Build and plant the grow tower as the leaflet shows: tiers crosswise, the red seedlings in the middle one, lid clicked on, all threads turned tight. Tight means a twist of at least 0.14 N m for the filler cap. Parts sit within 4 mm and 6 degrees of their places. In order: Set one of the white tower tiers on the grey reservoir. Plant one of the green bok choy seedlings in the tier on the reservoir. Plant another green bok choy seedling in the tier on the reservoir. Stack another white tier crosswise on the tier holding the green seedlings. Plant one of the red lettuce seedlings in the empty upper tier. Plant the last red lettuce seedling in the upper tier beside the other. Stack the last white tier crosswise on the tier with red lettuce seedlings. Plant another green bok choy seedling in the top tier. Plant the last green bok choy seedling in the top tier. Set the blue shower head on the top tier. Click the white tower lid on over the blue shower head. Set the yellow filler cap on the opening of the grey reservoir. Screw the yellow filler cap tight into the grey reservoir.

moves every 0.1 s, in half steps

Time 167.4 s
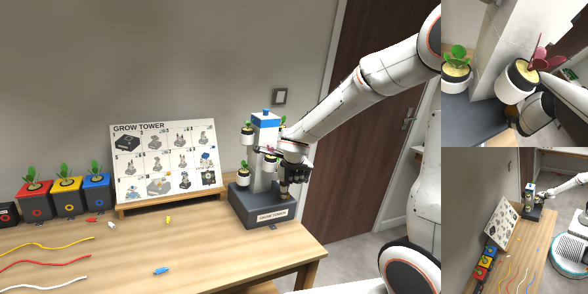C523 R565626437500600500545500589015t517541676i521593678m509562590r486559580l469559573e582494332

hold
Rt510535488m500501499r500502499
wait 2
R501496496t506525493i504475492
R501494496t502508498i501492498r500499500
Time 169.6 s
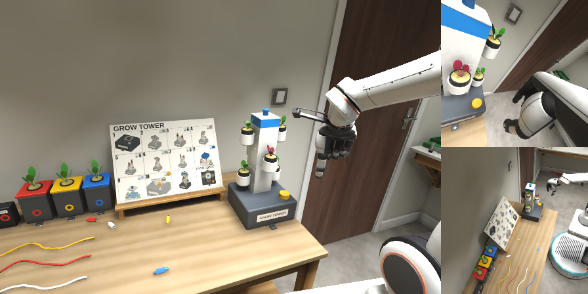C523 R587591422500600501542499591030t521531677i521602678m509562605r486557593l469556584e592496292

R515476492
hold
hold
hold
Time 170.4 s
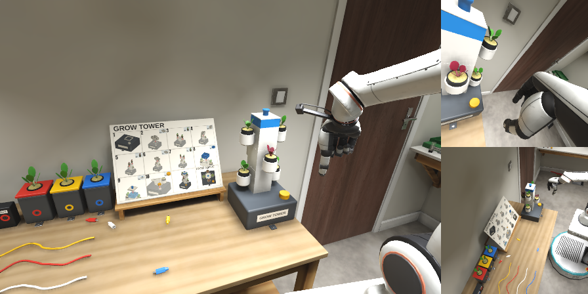C523 R588589421500600500543500590030t521531677i521602678m509562605r486557593l470555584e591497290

hold
hold
hold
hold
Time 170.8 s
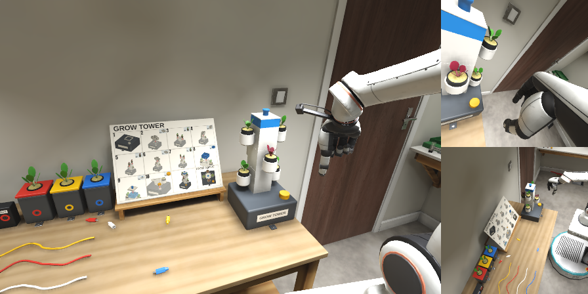C523 R588589421500600500543500590030t521531677i521602678m509562605r486557593l470555584e591497290

done
